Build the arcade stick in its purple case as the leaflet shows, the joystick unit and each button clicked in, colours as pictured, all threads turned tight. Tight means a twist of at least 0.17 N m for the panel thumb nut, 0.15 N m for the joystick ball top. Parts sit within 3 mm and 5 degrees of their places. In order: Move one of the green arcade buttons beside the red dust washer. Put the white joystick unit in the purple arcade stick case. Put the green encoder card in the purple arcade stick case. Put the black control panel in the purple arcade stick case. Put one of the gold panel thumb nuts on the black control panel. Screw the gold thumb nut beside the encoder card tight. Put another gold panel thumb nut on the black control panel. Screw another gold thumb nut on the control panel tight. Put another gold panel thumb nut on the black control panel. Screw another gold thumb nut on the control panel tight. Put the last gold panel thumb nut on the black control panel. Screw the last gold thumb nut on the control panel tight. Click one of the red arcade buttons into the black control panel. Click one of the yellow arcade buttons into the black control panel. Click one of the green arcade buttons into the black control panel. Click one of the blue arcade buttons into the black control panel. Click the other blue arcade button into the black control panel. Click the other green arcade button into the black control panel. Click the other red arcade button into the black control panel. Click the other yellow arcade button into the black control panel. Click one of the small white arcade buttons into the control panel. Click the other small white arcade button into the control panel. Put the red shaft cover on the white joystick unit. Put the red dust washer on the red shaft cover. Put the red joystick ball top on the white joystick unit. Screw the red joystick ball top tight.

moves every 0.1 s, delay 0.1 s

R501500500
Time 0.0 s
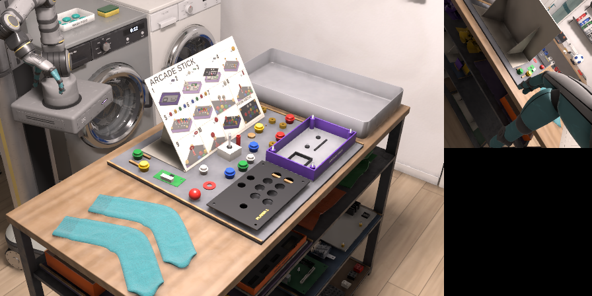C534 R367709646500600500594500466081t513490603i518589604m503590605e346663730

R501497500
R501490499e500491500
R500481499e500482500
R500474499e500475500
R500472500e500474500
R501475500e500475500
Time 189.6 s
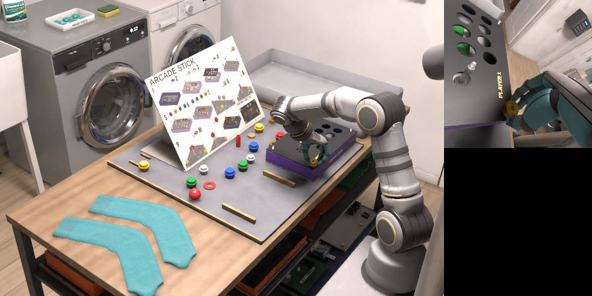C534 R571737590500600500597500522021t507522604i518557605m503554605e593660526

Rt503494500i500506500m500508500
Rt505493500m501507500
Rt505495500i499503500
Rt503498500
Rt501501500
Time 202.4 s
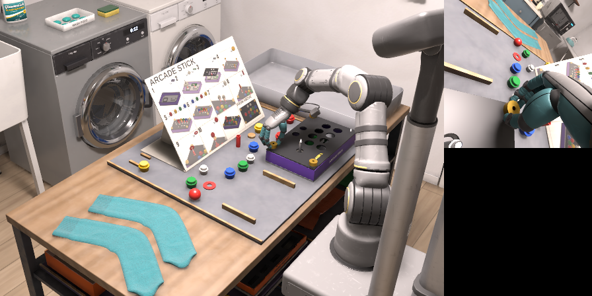C534 R542736611500600500402500480017t512522604i518552605m504552605e593660552

R500501502500542500500
R500501502500542500500
R500501502500541500500
R500501501500541500500
R500501501500541500500
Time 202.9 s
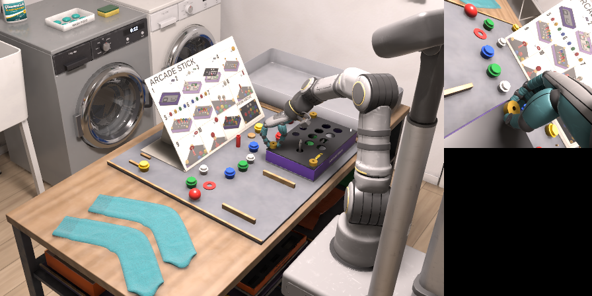C534 R542736611500600500407500536017t512522604i518552605m504553605e591654538

R501501501500539500500t501510498i499494499m500497499
R501501501500528500500t501503500i500498500m500499500
Rt500499500i500501500m500501500
Rt500498500m500501500
R500501501t500498500i500502500m500502500
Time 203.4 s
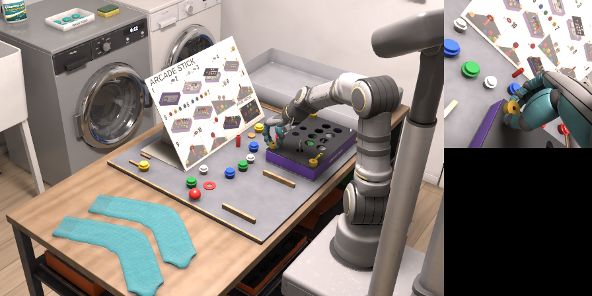C534 R542736611500600500430500572020t512521604i518554606m504554605e589652531

Rt500498500i500502500m500502500
Rt500495500i500506500m500507500
Ri500507500
Rt501498500i500505500
hold
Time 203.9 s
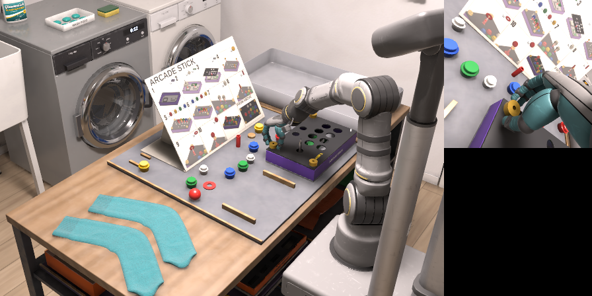C534 R543737611500600500430500572031t512517604i518560606m504560605e589652531

hold
hold
R499500501498478497500
R499499501497456495500
R498498501496438493500
R498498500497435493500
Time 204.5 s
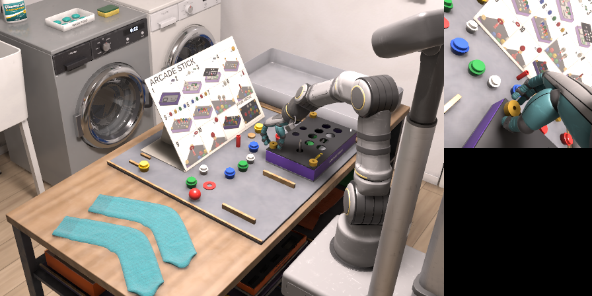C534 R542736611504600498412504547032t513517604i518561606m504561605e590654539

R499498499499434492500
R500499498500435491500
R500498497502434491500
R500498497503435492500
R500499498503435495500
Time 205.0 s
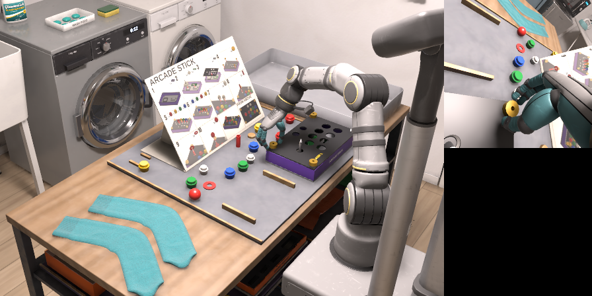C534 R542735611515598509415517450032t513517604i518561606m504561605e588663556

R501500498502435498500
R502500499500435500500
R502499499500435500500
R502500500500435500500
R502500501500438500500t500503500i500497500m500497500
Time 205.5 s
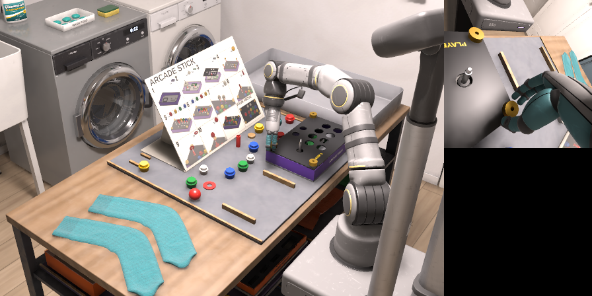C534 R543735611499598521506521402032t513517604i518561606m504561605e583670563

R501500501500457500500t500505500i500494500m500495500
R501499500500478499500t500505500m500495500
Rt500505500i500494500m500495500
R500500500t500504500m500495500
Rt500504500
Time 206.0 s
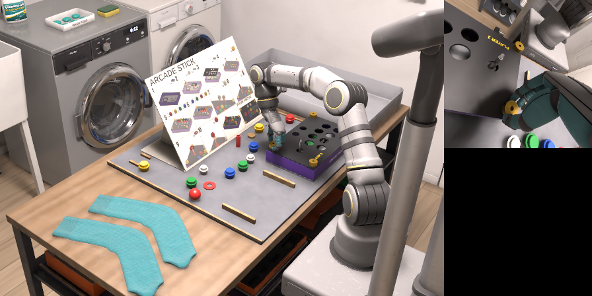C534 R543735611491598519542521412021t513522604i518555606m504556605e581671563

Rt500502499i499497499m500500499
Rt501506498i499494498m500499499
R500500500500504500500t501510497i499492497m500498498
R499500500500523501500m500498499
R498500500500546501500i500492498m500497499
R497500500500562500500t501505499i500494499m500499500
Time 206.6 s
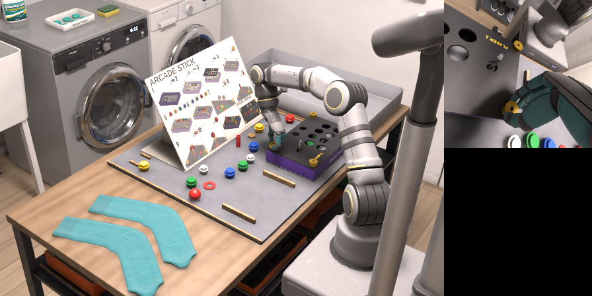C534 R543735611496598521520521404016t512525604i518554605m504553604e582671563

R497500500500567500500i500495499
R497500501500568500500
R497500501500568501500
R498501502499569501500
R498501503499568501500
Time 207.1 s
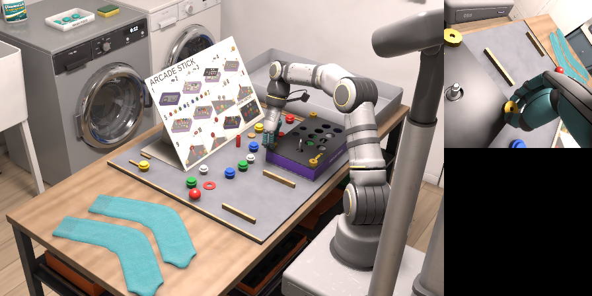C534 R542735611516598515428521434016t512525604i518553605m504553604e587664557

R499501503499568500500t502506499i499494499m500499500
R499501503500568500500t502507499
R500501503500568500500t502509498i499493498m500498500
R501501503500568500500
R502501503500568500500t502509497i500492497m500497499
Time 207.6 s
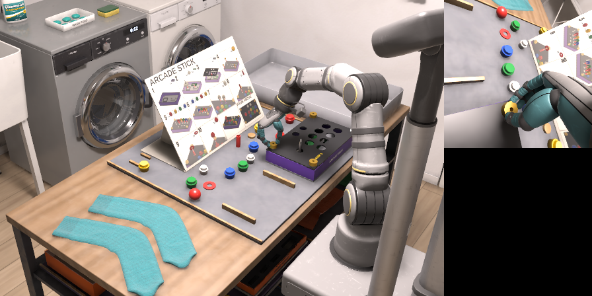C534 R542735611520598493407521529013t511527603i518553605m504552605e587656543

R502502502500568500500
R502502502500566500500
R502502501500565500500
R502501501500566499500
R502501500500567499500
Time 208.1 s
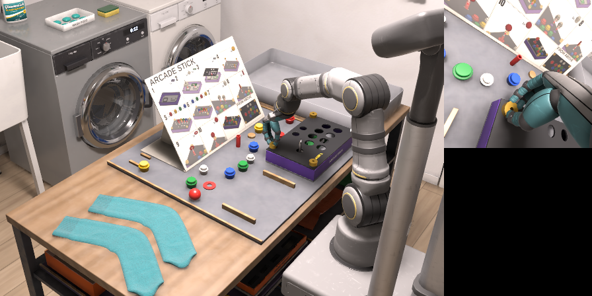C534 R542735612506598479467521592012t511528603i519552605m503552605e584653534

R503501500501568498500
R503501499501568498500
R502501499501568498500e480509517
R502501498500568498500
R501501498500568499500
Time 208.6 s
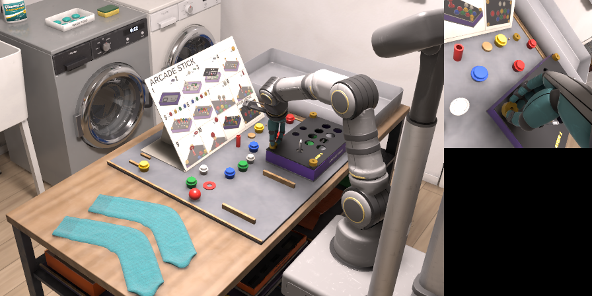C534 R543735612485598484562522575012t511528603i519552605m503552605e576656539

R501501497500568499500t503507499
R500501497500568499500
R499501497499568499500
R498502497499568499500
R498502498499566499500t503506498i499494498
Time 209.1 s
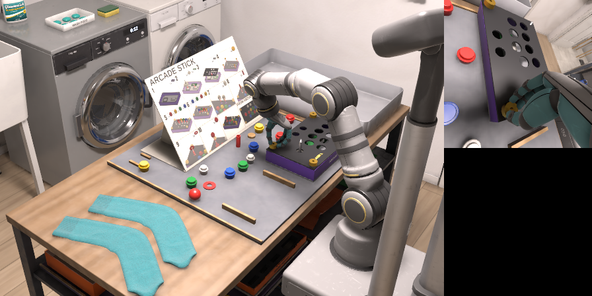C534 R543735611478597505596522484011t511528603i519552605m503552605e568663548

R498501498499547499500t501502500i500498500m500499500
R498501500499524499500t500499500i500501500m500501500
R498501500499507499500t500498500i500501500
Rt500497500i500501500m500502500
Rt500496501i500502500m500502500
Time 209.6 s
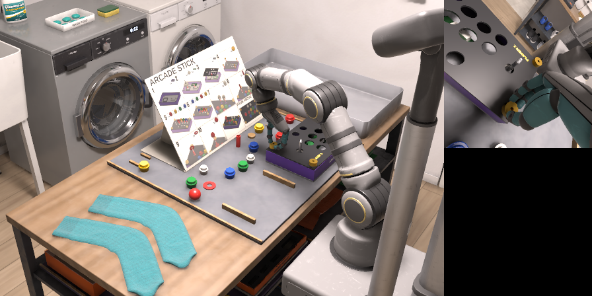C534 R543735611484598514574522437014t510528603i519554605m503554605e566667552

Rt501493501i500505500m500505500
Rt502488501i499508499m500507500
Rt502486501i499506500
Rt502488501
R500500500t501497500
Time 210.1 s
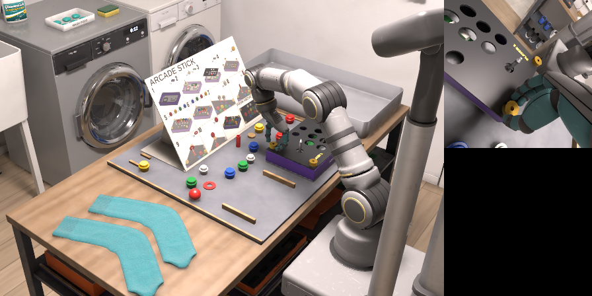C534 R543735611484598514575521437034t512515604i518562605m503561605e565667552

Rt500502500
hold
hold
hold
R501500501500475500500
R501500502500451500500
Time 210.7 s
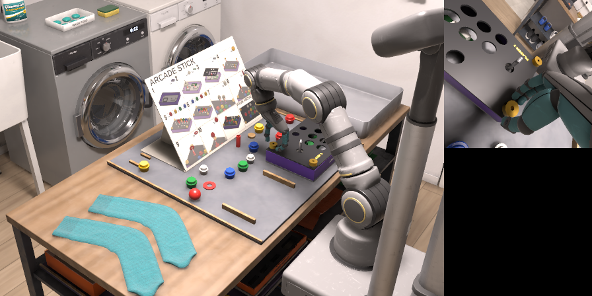C534 R543736611484598514575521438032t513517604i518562605m503562605e566667551

R501499503500432500500
R500499503500428500500
R500499503500427500500
R499500502500427499500
R499500502500428499500
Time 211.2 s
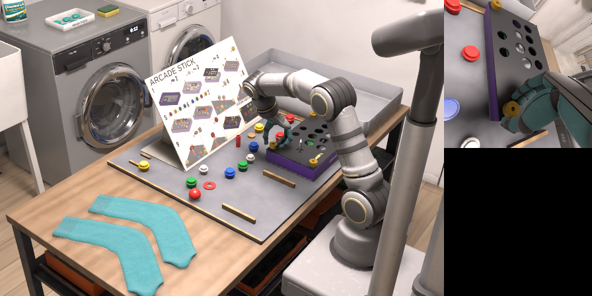C534 R543736611481598491589521541032t513517604i518562605m503562605e572658541

R498500502500428500500
R498499502500428500500
R497499501500428500500
R497500500500429500500
R497500500500430500500e521497501
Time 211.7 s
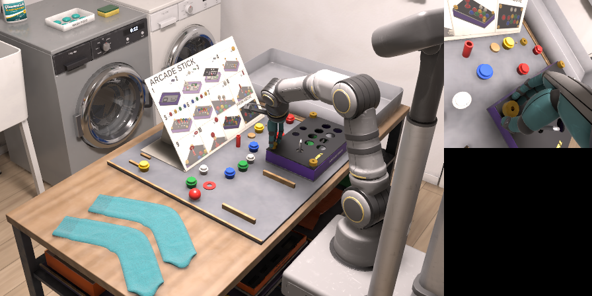C534 R542736611500598479503521598032t513517604i518562605m503562605e582653534

R498500500500431501500
R499499500500431501500e521503517
R498499500499430501500
R498499499499429501500
R498500498499428501500
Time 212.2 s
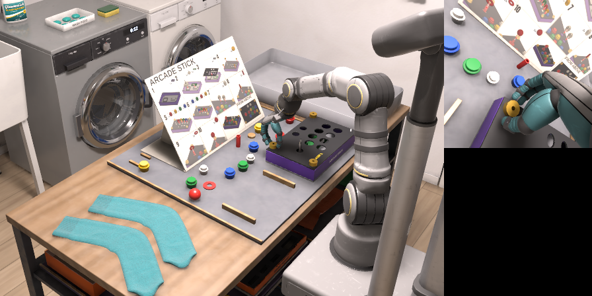C534 R542736611519598489416522551032t513517604i518562605m503562605e590655541

R499500498500427501500
R500500498500427501500
R500500498500427500500
R501500498500427500500e501528538
R501500498500428500500
